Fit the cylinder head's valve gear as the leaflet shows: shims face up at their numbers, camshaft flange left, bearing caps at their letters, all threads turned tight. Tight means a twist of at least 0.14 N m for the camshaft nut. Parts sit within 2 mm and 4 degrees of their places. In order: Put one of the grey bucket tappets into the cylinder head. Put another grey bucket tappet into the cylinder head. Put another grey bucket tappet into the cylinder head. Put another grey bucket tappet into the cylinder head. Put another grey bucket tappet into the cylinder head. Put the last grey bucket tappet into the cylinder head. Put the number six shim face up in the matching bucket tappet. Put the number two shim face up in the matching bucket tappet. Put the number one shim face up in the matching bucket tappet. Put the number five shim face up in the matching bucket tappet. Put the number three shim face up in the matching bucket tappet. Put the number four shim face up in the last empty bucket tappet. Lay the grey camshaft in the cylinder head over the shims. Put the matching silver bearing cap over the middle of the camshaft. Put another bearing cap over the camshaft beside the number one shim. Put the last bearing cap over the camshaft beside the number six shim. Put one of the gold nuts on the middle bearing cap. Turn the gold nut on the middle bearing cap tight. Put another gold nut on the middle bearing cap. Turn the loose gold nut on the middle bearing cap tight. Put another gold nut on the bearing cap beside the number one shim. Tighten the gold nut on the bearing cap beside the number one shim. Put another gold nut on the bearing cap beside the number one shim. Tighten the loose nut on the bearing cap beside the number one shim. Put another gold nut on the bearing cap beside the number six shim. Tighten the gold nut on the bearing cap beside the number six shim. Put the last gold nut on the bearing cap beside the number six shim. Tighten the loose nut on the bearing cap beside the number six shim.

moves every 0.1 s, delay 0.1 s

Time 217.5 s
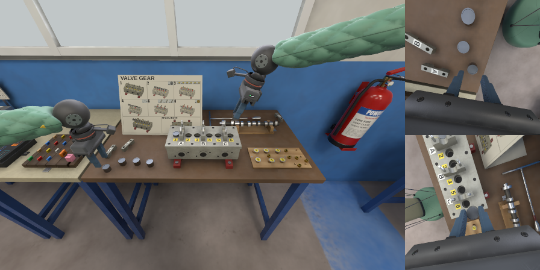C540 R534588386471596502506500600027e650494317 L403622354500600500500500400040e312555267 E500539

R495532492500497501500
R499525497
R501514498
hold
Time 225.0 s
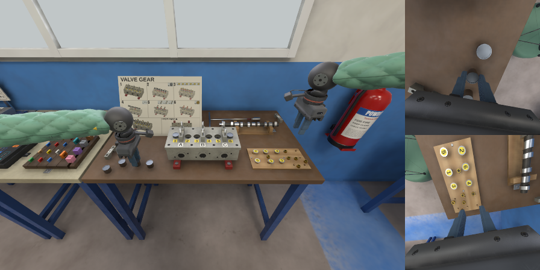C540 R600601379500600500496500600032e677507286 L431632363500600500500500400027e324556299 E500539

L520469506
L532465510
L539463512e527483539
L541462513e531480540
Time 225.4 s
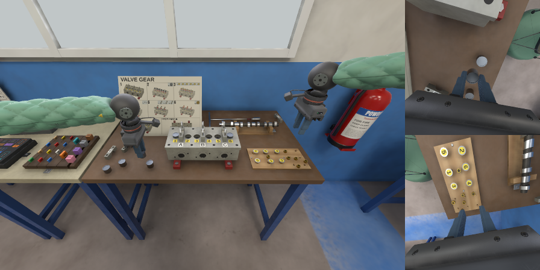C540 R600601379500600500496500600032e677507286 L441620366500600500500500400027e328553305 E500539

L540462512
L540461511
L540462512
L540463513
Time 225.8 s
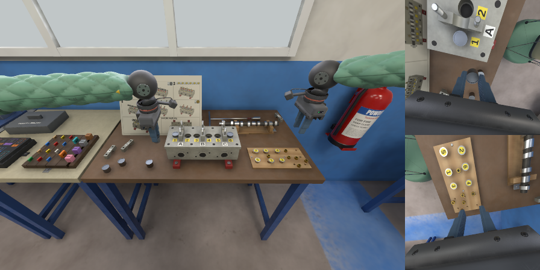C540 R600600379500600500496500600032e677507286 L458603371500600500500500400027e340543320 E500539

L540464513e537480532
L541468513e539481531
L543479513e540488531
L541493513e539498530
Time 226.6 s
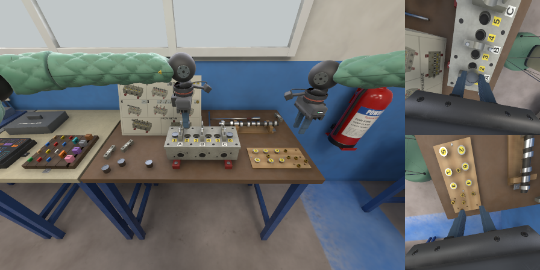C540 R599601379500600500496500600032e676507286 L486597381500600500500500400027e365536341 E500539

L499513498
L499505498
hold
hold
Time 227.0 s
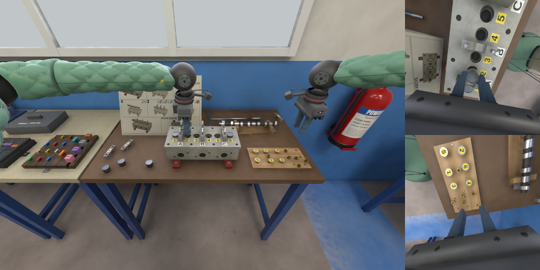C540 R600600379500600500496500600032e677507285 L486603381500600500500500400027e366539342 E500539

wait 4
L499498499
hold
hold
hold
L498504499
L498510499
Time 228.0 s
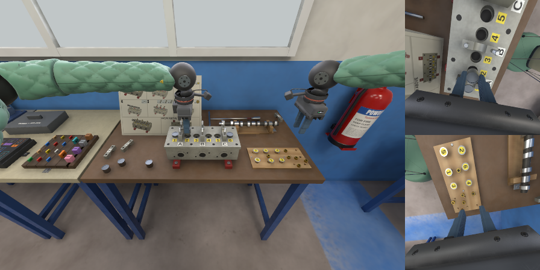C540 R599600379500600500496500600032e677507285 L486603381500600500500500400027e365539342 E500539

L498512499
R499498499 L499510499
L499508499
L499508499
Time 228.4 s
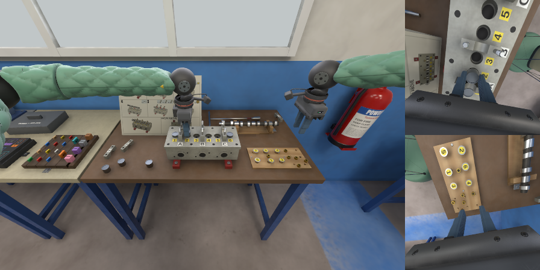C540 R599600379500600500496500600032e677507285 L486607381500600500500500400027e365542343 E500539

L499505499
hold
hold
L499499499500500500510
L499499499500500500509
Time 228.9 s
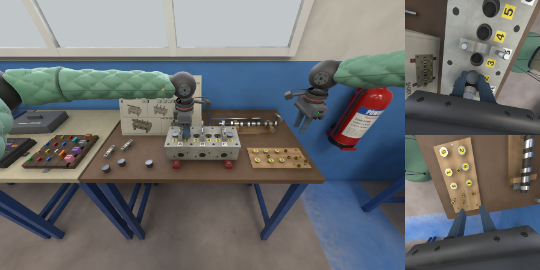C540 R599600379500600500496500600032e677507285 L486610381500600500500500400027e365543343 E500539

hold
hold
L499497499
L499489499
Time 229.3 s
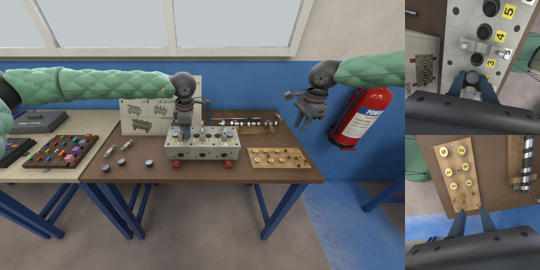C540 R599600379500600500496500600032e677507285 L486610381500600500500500400036e365543343 E500539

L499479499
L498467498
L495460497500500500504e500482497
L484467491
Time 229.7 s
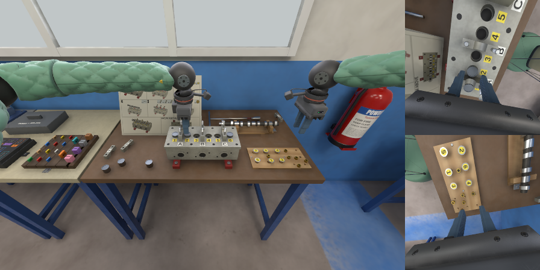C540 R599600379500600500496500600032e677507285 L485600381500600500500500400036e365540342 E500539

L473481485
L463502481
L460517480
L460526480e468517475
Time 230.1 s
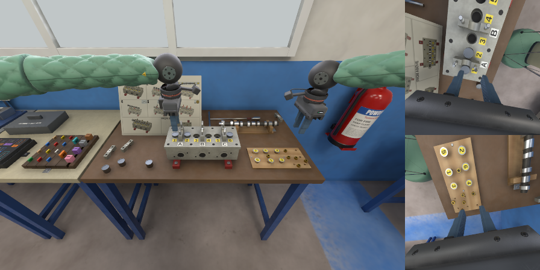C540 R599600379500600500496500600032e677507286 L474596375500600500500500400040e356537335 E500539

L461529480e470516474
L461529479
L461529479
L461528481
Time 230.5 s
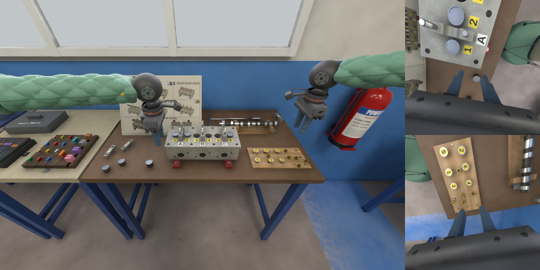C540 R600600379500600500496500600032e677507286 L458608367500600500500500400040e342543322 E500539

L465527482
L475524487
L488520493e494508493
L496512498
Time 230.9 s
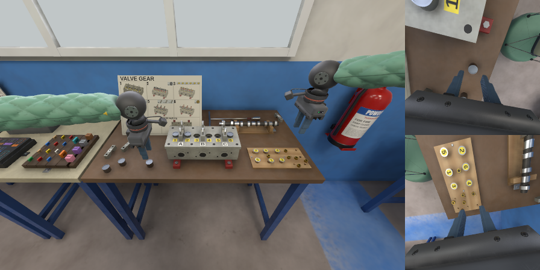C540 R600600379500600500496500600032e677507286 L446619361500600500500500400040e332550310 E500539

hold
L500500499
hold
hold
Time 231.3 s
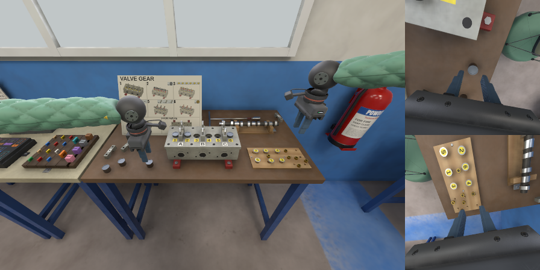C540 R600600379500600500496500600032e677507286 L445622361500600500500500400040e331551309 E500539

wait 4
L500499499
hold
hold
hold
L500508499
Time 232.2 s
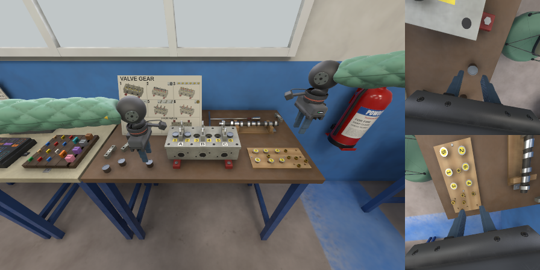C540 R600600379500600500496500600032e677507286 L446622361500600500500500400040e331551310 E500539

L501518499
L501523499
L500520500
L499512499
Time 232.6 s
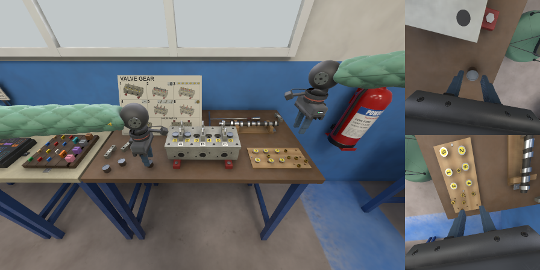C540 R600600379500600500496500600032e677507286 L446629361500600500500500400040e332554311 E500539

L499504499
hold
L500499499
L500499499500500500460
hold
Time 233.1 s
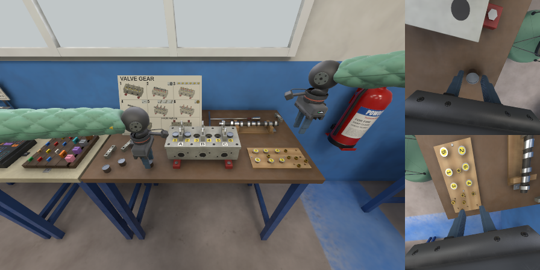C540 R600600379500600500496500600032e677507286 L446632361500600500500500400040e332556311 E500539

hold
hold
hold
hold
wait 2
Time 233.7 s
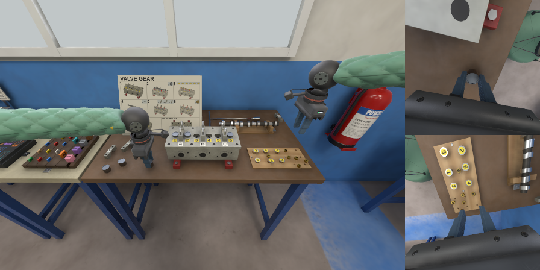C540 R600600379500600500496500600032e677507286 L446632361500600500500500400027e332556311 E500539

L501487500
L503475501e504489505
L512461504e511482513
L521453508e518479521
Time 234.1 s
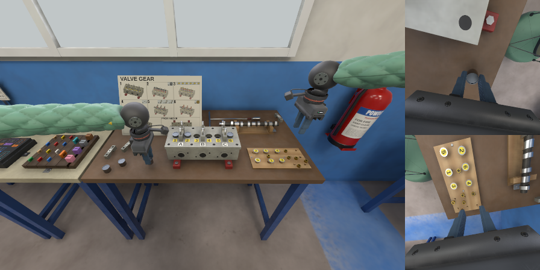C540 R600601379500600500496500600032e677507286 L447626361500600500500500400027e332554311 E500539

L528450510e523478526
L531450512
L533453512
L535456513
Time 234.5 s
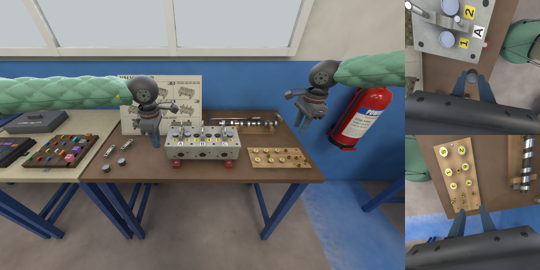C540 R600600379500600500496500600032e677507286 L459605366500600500500500400027e340543320 E500539

L539460515e536479532
L543465517e541480534
L546480518e544488535
L550497519e547496536
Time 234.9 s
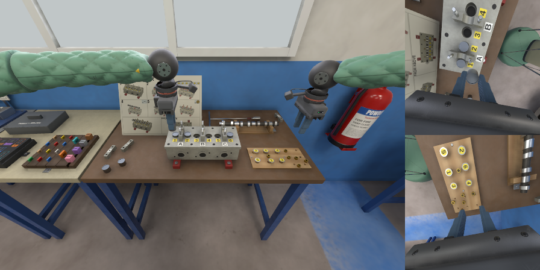C540 R600600379500600500496500600032e677507286 L476590373500600500500500400027e353535332 E500539

L547515519
L540526516
L524529510
L509524503
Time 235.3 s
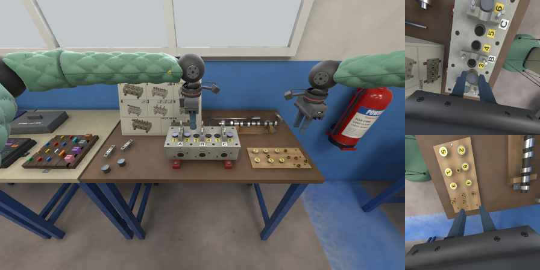C540 R599601379500600500496500600032e676507285 L494597380499600499500499400027e371535345 E500539

L500514499
L499506498
hold
hold
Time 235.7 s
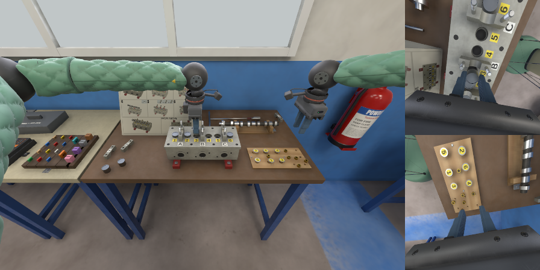C540 R599600378500600500496500600032e677507285 L495603381500600500500500400027e374539347 E500539

hold
hold
hold
hold
hold
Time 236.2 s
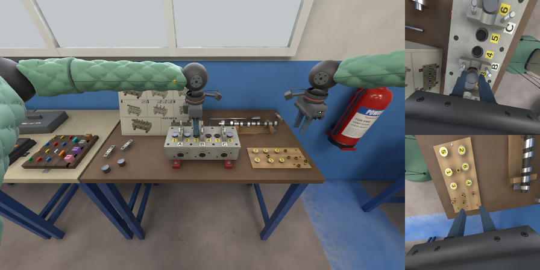C540 R599600379500600500496500600032e676507285 L495603381500600500500500400027e374539347 E500539

L499498499
L498498499
hold
hold
hold
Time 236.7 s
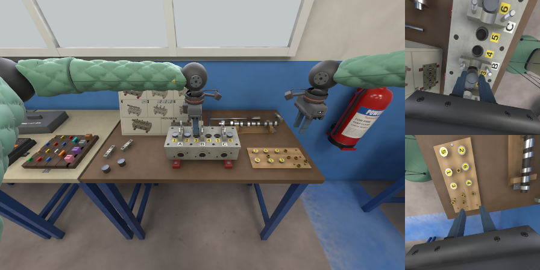C540 R599600379500600500496500600032e677507285 L495603381500600500500500400027e373539347 E500539

L500504499
L500510499
L500512499
L499510499
L499508498
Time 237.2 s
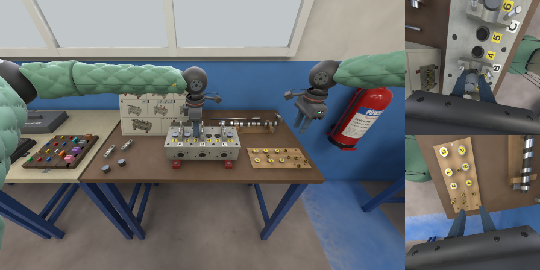C540 R599600379500600500496500600032e676507286 L495607381500600500500500400027e374541348 E500539

L499507498
L499504499
hold
hold
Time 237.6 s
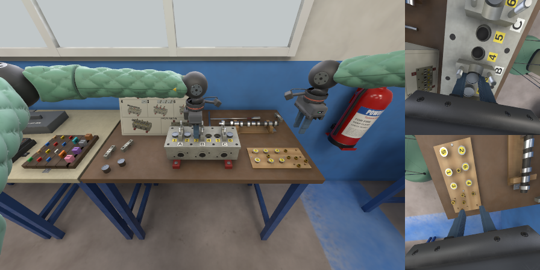C540 R599600379500600500496500600032e677507285 L495610381500600500500500400027e374543348 E500539

hold
L499499499500500500510
L499499499500500500509
hold
hold
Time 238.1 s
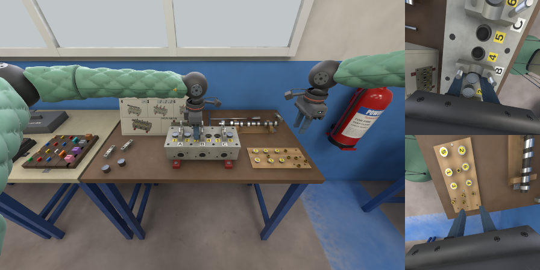C540 R599600379500600500496500600032e677507285 L495610381500600500500500400036e374543348 E500539

L498493499
L497484498
L490473497e495486495
L479464494
